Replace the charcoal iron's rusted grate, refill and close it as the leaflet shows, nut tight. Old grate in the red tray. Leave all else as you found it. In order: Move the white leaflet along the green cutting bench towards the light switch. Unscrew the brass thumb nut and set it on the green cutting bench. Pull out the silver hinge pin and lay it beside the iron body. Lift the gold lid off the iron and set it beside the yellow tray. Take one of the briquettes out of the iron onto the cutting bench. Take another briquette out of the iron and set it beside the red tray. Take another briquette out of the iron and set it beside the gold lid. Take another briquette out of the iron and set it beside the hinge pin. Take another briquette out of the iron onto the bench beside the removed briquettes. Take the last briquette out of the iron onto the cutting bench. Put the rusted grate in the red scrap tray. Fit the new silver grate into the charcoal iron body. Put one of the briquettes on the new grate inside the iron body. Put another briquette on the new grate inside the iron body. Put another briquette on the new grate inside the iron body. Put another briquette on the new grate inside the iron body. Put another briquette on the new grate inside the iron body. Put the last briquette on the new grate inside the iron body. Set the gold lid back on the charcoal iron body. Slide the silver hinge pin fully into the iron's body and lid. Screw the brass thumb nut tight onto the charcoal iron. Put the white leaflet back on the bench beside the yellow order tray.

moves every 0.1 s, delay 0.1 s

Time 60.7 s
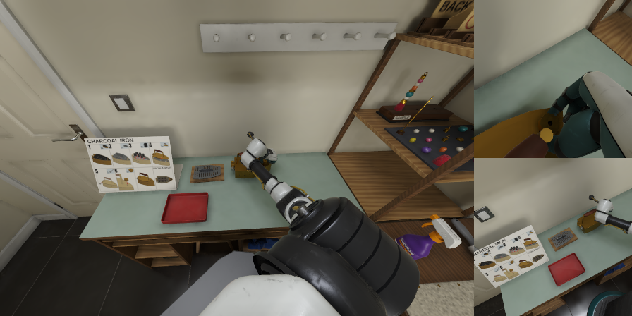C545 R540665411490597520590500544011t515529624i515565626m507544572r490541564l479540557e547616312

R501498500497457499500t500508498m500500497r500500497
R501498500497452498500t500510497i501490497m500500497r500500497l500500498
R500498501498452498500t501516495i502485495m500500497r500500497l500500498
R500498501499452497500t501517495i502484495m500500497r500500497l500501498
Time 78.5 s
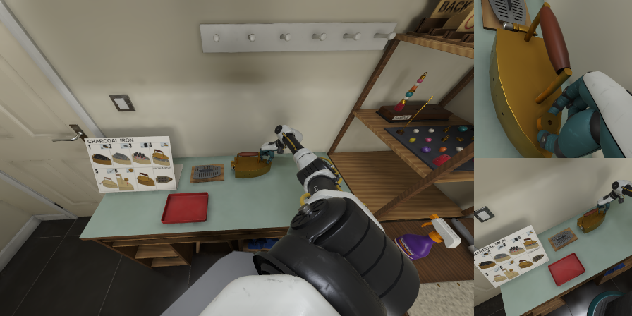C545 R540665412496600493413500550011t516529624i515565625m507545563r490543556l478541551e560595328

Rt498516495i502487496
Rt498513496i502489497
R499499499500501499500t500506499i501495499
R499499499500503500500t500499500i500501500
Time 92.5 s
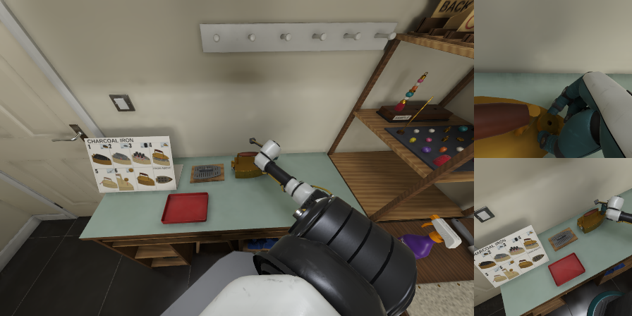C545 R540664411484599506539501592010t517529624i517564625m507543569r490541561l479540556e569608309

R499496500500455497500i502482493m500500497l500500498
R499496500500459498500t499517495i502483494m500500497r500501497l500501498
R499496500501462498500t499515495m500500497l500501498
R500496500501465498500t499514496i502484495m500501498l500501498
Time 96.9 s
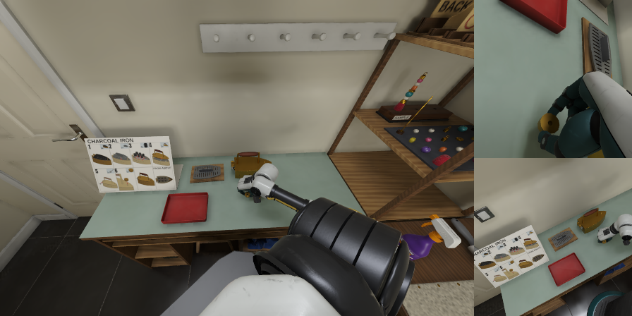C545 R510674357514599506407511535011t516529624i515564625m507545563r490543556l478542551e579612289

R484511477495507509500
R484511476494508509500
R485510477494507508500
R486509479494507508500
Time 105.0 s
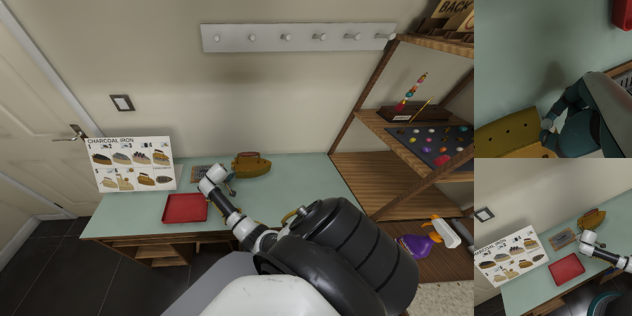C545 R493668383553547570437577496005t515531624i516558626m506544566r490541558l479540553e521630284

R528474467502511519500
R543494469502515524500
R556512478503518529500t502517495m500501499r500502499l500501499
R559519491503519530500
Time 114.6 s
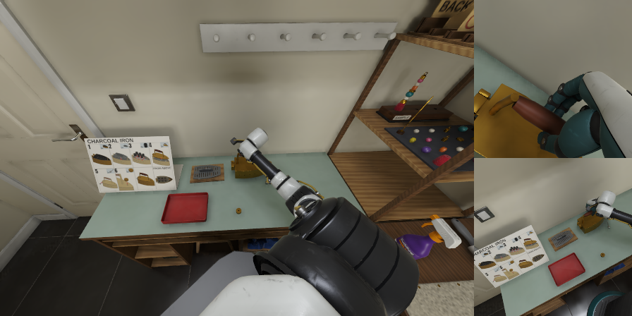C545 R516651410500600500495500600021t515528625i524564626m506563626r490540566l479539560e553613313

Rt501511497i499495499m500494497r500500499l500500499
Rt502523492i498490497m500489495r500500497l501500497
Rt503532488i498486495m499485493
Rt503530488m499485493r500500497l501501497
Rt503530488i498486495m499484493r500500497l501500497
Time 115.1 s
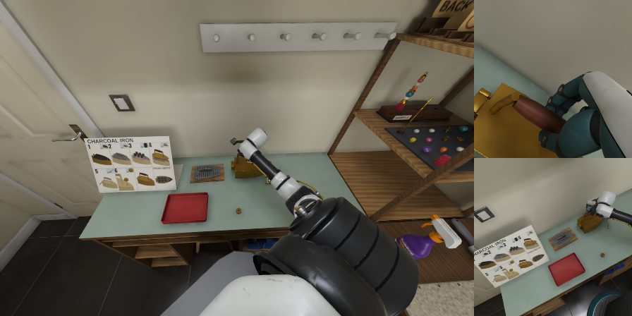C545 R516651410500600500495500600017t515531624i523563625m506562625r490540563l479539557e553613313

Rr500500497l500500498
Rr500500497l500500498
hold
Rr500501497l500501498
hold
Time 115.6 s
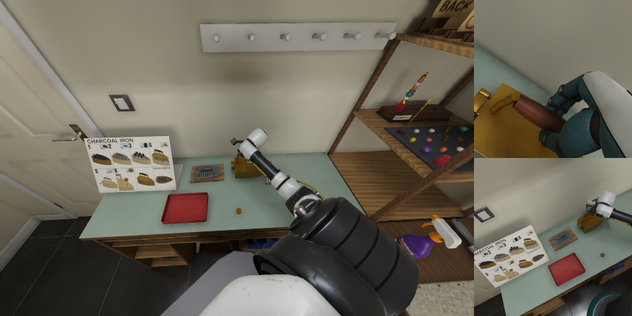C545 R516651410500600500495500600017t515531624i523563625m506562625r490540559l479540554e553613313

hold
R499495499i499486495r499501499l500501498
hold
hold
R499490499r500501499
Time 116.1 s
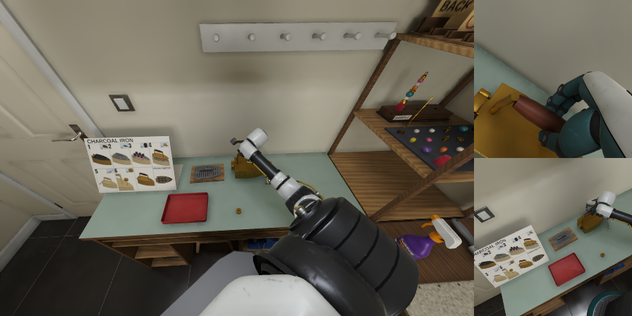C545 R516651410500600500495500600017t515531624i524563625m507562625r490542557l478541551e553613313

R499485499
R499476499
R499471495
R497469481
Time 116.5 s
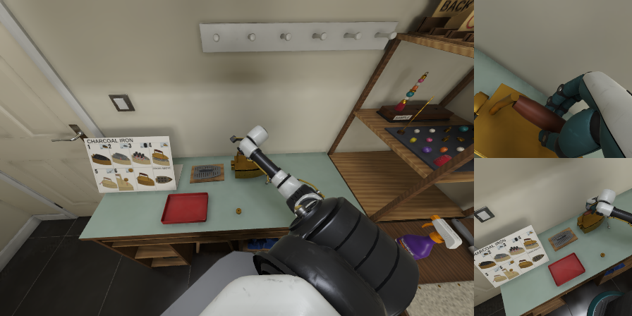C545 R515646409500600500495500600017t515531624i524563625m507562626r490542556l478541551e555612314

R494474465500499501500
R492483451
R490489445
R490497443
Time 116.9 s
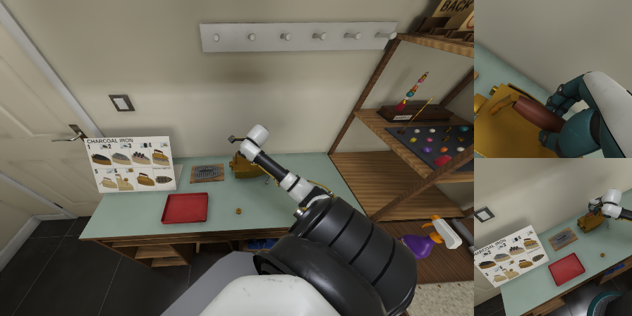C545 R513639394499600501494499600017t515531624i524563625m507562626r490542556l478541551e565611308

R489504446500500501500
R490517452
R491529460499500501500
R494537471
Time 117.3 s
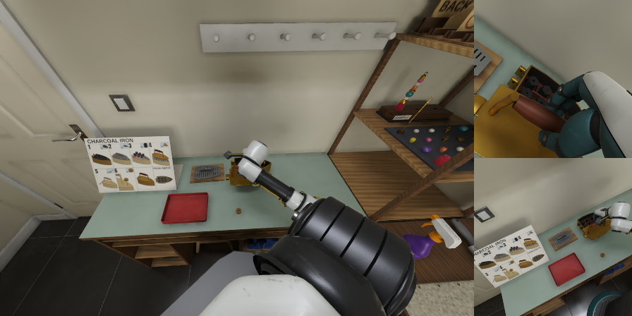C545 R510646376498600501494499600017t515531624i524563625m507562626r490542556l478541551e567618295

R496539482
R498536490
R498532495
R499522498
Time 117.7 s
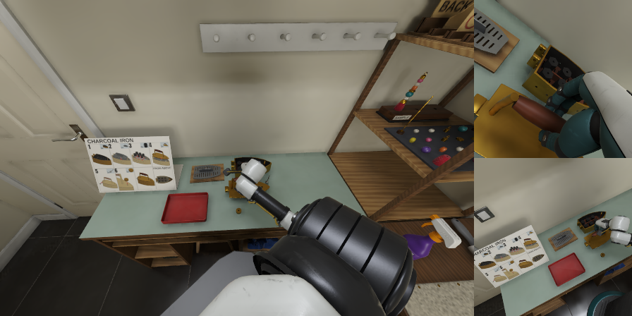C545 R509661371498600500494500600017t515531624i524563625m507562626r490542556l478541551e562624285

R499514499
hold
R499499499
hold
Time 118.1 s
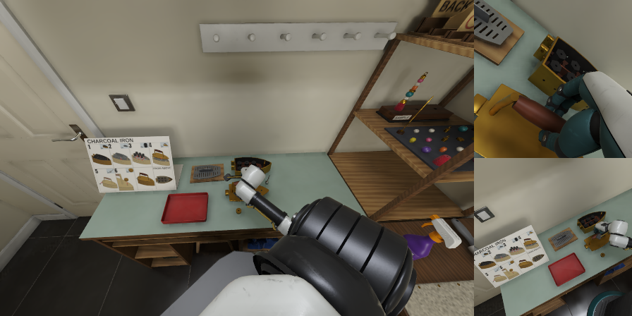C545 R509666371498600500494500600017t515531624i524563625m507562626r490542556l478541551e560625283

hold
hold
hold
R499497499
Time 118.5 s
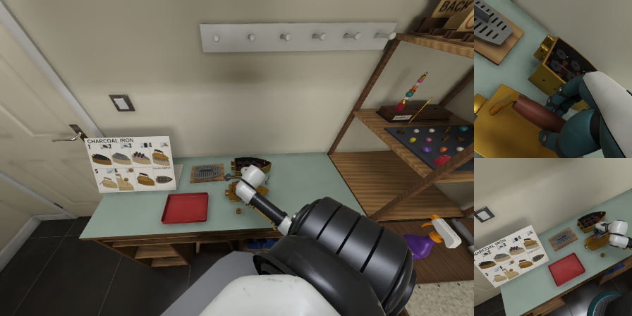C545 R509666371498600500494500600017t515531624i524563625m507562626r490542556l478541551e560625283

hold
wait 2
R499499500t502516495i499493498m499492497
Rt499500500i500499500m500499500
Rt500498500i500502500m500502500
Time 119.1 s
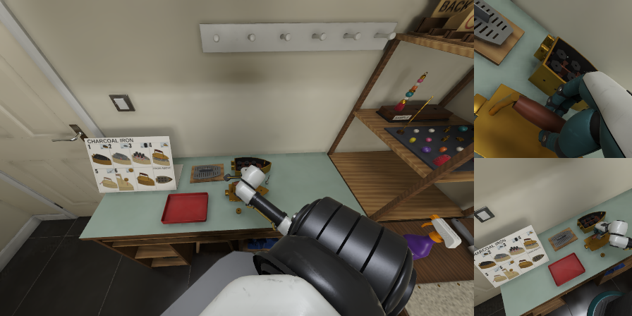C545 R509666372498600500494500600018t515530624i524563625m506562626r490542556l478541551e560625283

R499498499t500497500i500505500m500504500
Rt500492500i500510500m500511500r500499502l500499501
Rt500492499m500509499r500497503l501497503
Ri500504500m500505499r500499506l501498505
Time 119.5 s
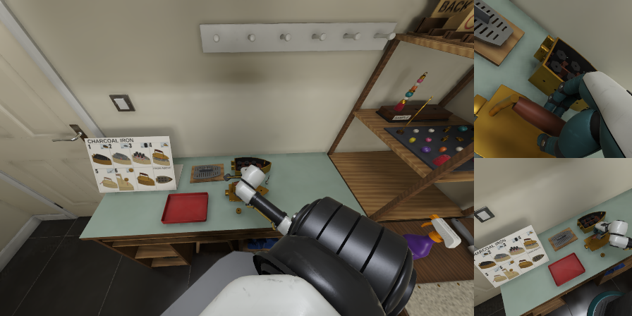C545 R509666372498600500494500600035t515522624i524572625m506572626r490541558l478540552e560625283

Rt500499500r500500504
R500494499r500500503l500500502
R499483499r500500502l500501503
R499470499r500500502
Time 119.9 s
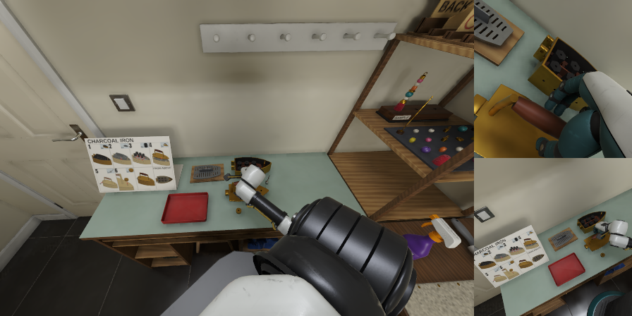C545 R509664371498600500494500600037t515521624i524572625m506573625r490540563l478539556e561625284

R499459500r500500502l500500502
R499468500r500500502l500500501
R499492500r500500502l500500501
R499510499l501500501
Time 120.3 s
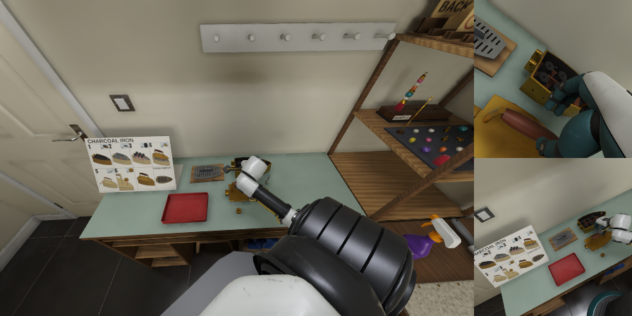C545 R509654372498600500494500600037t515521624i524572625m506573625r490540565l478540559e564622288

R499510499
hold
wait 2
Rt500499500i499502500m500499500
Rt500492501i498510502m499491496
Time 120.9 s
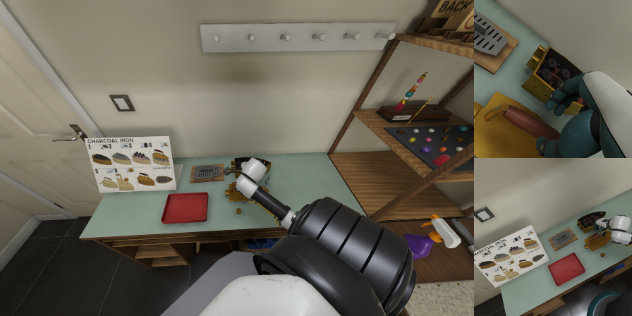C545 R509656371498600500494500600037t515521624i524573625m506572625r490540566l479539559e563623287

Rt500481502i496521502m498479480
Rt500473500i493527499m499473461
Rt500475497i494522496m501482457
Ri495512497
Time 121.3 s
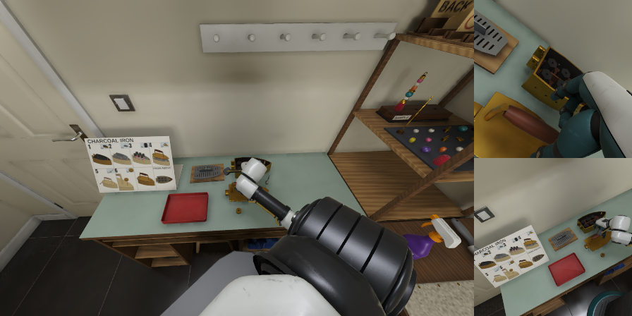C545 R509656371498600500494500600064t515494625i517601625m505544586r490540566l479539559e563623287

Rm501499491
Rm500500497
Rm500500498
hold
hold
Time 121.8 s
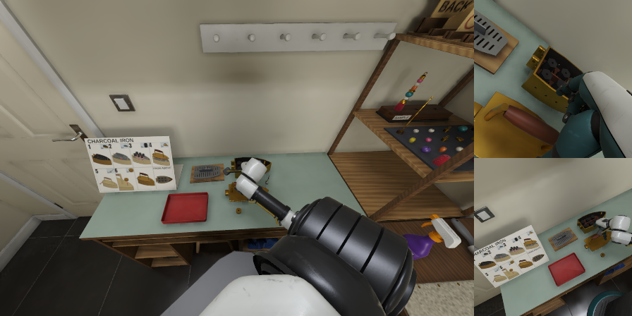C545 R509656371498600500494500600072t515487623i515605624m506543574r490540566l479539559e563623287

R502495509502496497500t500502501i500496501
R506492521504490494500t500512502i500482502
R511496538507483490500
R515505550509478488500t500513501i500486501
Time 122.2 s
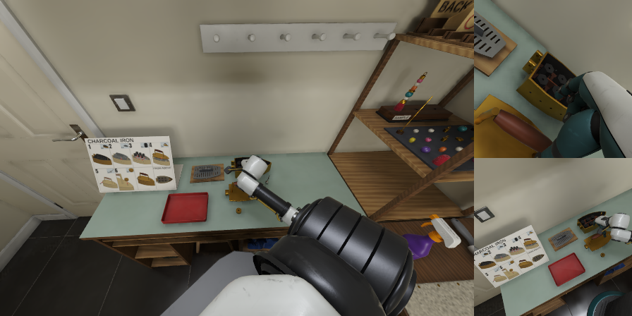C545 R511655379505600505483496598056t515496624i515590626m506543574r490540566l479539559e566620292

R518512557511475486500i500489500
R519514558512474485500i500489500
R518515556512474485500t500503498i500490499
R517515553511475486500t500508499i500495500
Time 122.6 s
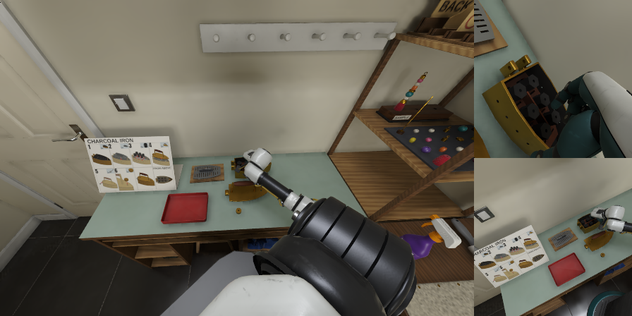C545 R519660401519596522450490586041t515504625i515577625m506543574r490540566l479539559e564616301

R514513544509480488500t500510500i500495500
R511509532507485491500t500511500i500495500
R505504516t500511500
R502501505t500501500i500497500
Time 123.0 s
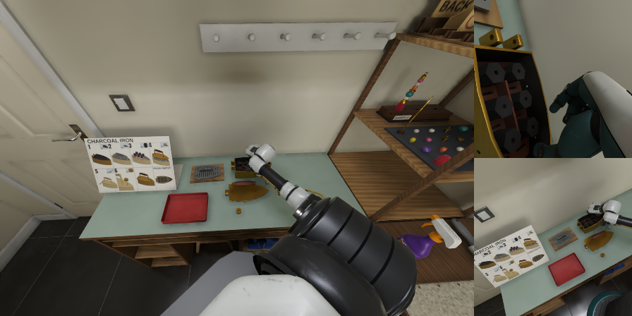C545 R524664415524590535432490573025t515517624i515572625m506543574r490540566l479539559e559615308

R500499500501499500500t501510498i501487497m500500498r500500498l500500499
Rt500501500i500499500m500501500r500500501l500499500
Rt501511498i501492498m500500499r500500499l500500499
Rt499500501i499506502m500500502r500500501l500500501
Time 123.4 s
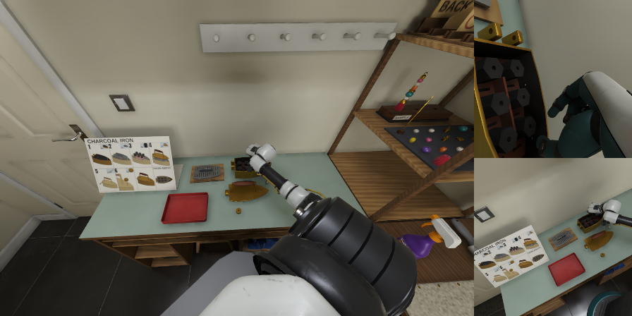C545 R524664415524590536431490572017t515523624i516566625m506543573r490540566l479539559e559615308

R499504498i499505501m500500501
R499514498
R499522498t500499500
R500522498
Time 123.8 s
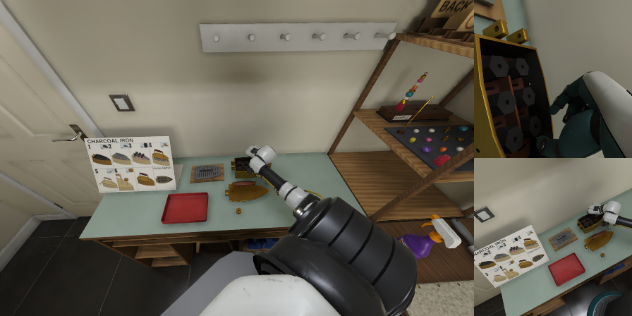C545 R524669415524590536431490572020t515523625i515571626m506543574r490540566l479539560e557616307

R500516499
R500507499
hold
hold
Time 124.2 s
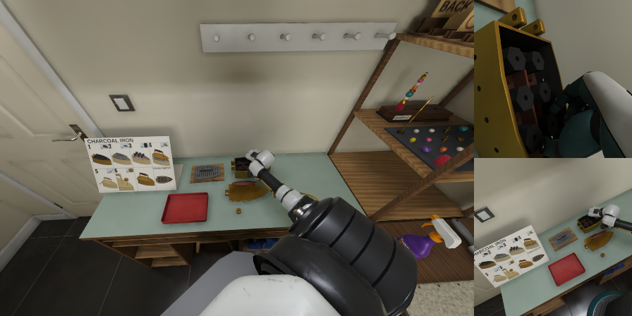C545 R524674415524590536431489572020t515523624i515571626m506543574r490540566l479539560e555617307

hold
Rt500505500i500494500
hold
Rt500505500i500494500
Rt500504500
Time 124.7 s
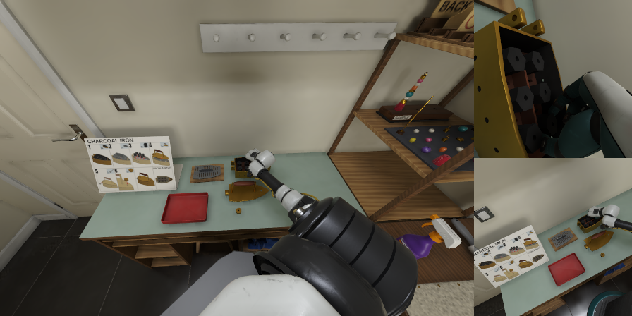C545 R524674415524590536431489572014t515526624i515566626m506543574r490540566l479539560e555617307

Rt501504499i501494498r500500499l500500499
Rt501509498i502489497m500500497r500500497l500500497
R499497499t501513496i502486495l501500497
R499488499t501514496m500500497r500500497
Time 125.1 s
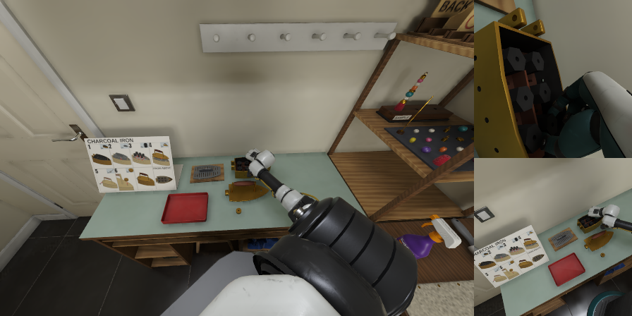C545 R524674415524590536431489572012t515527624i516564625m506544572r490540564l478539558e555617307

R500477499t502515496i502487496m500500497r500500497l501501498
R502463499500501500500m500500497l501500498
R508456500500503500500m500500497r500500497l500500498
R525460502500507500500m500500497r500500497l500500498
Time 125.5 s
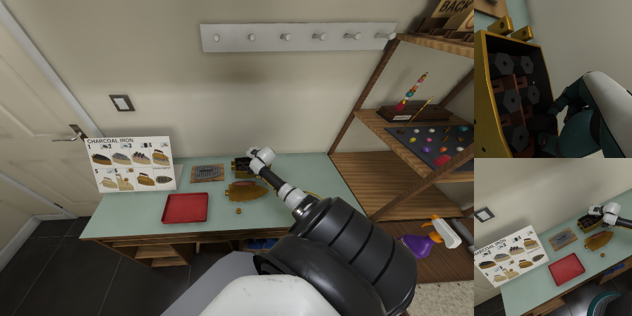C545 R524665415524590536432489572011t515528624i516564625m506544569r490540561l479540555e561614308

R545470504500512500500
R559482505500516500500m500500497r500501497l500501498
R563490506500518500500
R557507505500516500500
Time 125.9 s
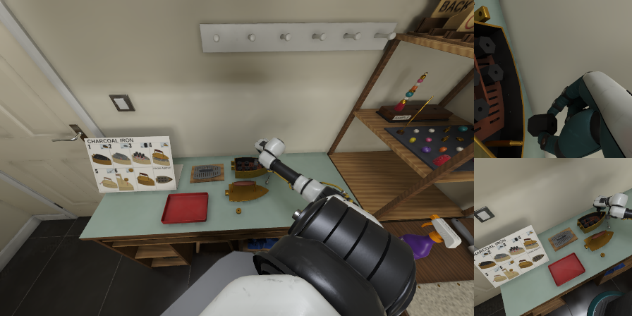C545 R541655417529590532444489582011t515528624i516564625m506544565r490541558l479540553e576603309

R549524504500514500500m500501498r499501499l500501499
R534539502500510499500
R521545501500506499500
R508543500500503499500r500502499
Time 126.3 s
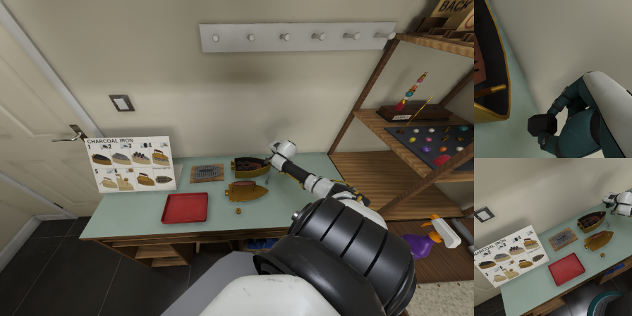C545 R559665418534590526459490591012t515528624i516564625m506545563r490542557l478541552e572606309

R502537499
R499526499
R499517499
R499507499
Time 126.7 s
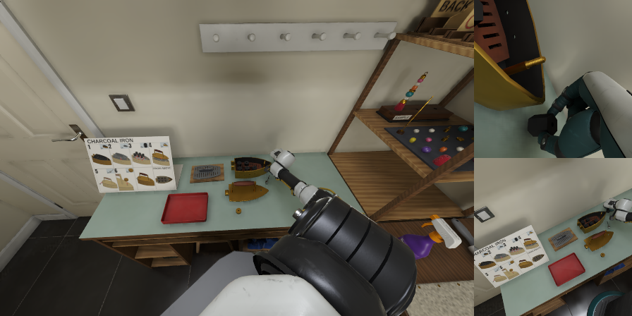C545 R561678418535590525461490591012t515528624i516564625m506545563r490543556l478542551e563612309

R499502499
hold
hold
Rt502511497i500490497
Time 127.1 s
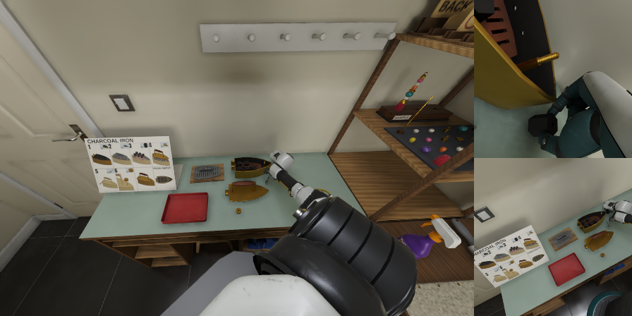C545 R561680419535590525460490591012t515528624i516564625m506545563r490543556l478542551e562612310

Rt501504499i500497499
Rt500499500i500501500
Rt500497500i501503500
Rt500496500i501503500
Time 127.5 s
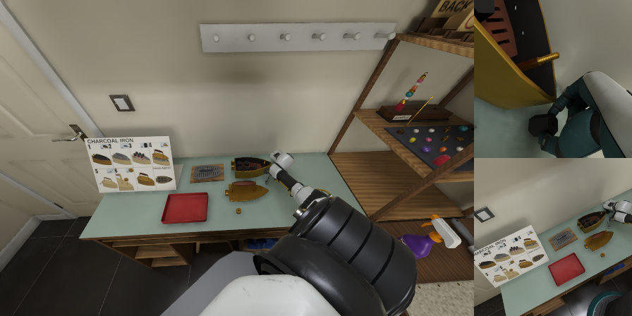C545 R561680419535590525460490591014t514527624i515566625m506545563r490543556l478542551e562612309

hold
Ri500502500m500499503r500499502l500499502
Ri499502500m500500506r500500504l500498504
R499495498t501499500m500500506r500499503l500499503
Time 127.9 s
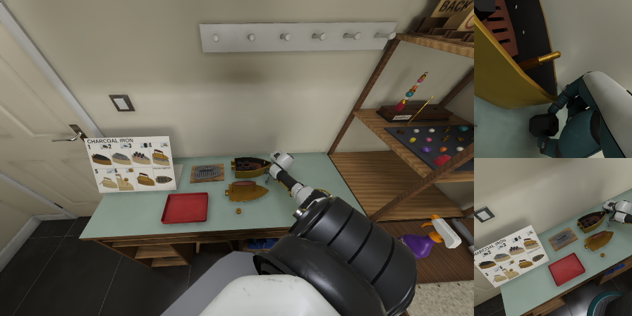C545 R561680419535590525461490591018t514524624i516569625m506544565r490542557l478541553e562612309

R499485498m500500506r500498506l501498503
R498472499500499501500i500501500m500500502l501498503
R488459497498497505500m500500502r500500503l501499503
R475453494495495509500m500500502r500500502
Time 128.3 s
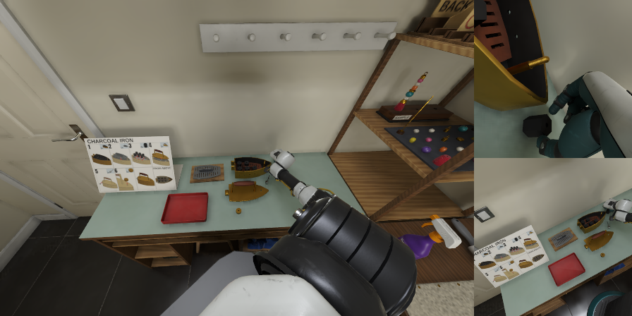C545 R560674418534590526460489591020t515523624i515570625m506544571r490540563l479538557e569609308

R459459489491492514500r500500502l500500501
R448471486488489517500m500500502l500500501
R441482485486487520500m500500502
R439490485486486521500r500500501l500501501
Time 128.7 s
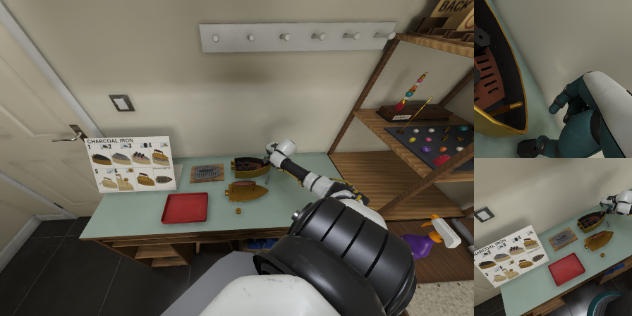C545 R544661414515597517452492587020t515523624i516571625m506544573r490541565l479538559e576601312

R438496486486487521500
R438500486486487521500
R439503486486487521500
R442505487487487520500
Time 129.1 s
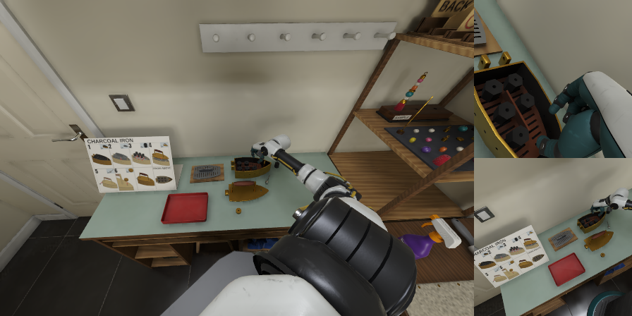C545 R520660408487599499439493579020t515523624i516571625m506544574r490541566l478539559e568603316

R454509489490490516500
R469511492493494511500
R485508495
R495502497499499502500
